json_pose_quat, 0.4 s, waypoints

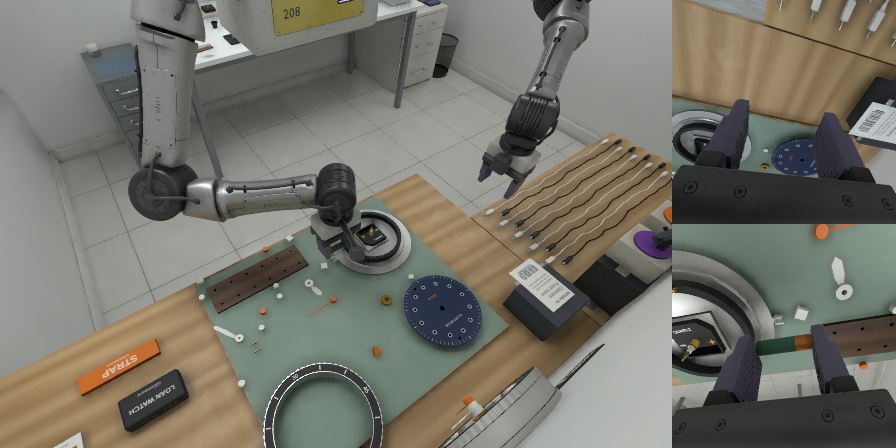R 344 -132 111, 0 0 -100, 0 -100 0, 48. L 451 248 190, 0 0 -100, 100 9 0, 60. Base. Camera 736 -409 756, -52 37 -77, 56 83 2
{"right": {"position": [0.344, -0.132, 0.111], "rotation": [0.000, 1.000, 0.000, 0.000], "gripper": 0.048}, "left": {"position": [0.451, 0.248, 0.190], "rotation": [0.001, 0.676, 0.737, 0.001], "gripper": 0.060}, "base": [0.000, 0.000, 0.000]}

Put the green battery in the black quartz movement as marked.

{"right": {"position": [0.314, -0.030, 0.103], "rotation": [-0.001, 1.000, 0.000, 0.000], "gripper": 0.038}}
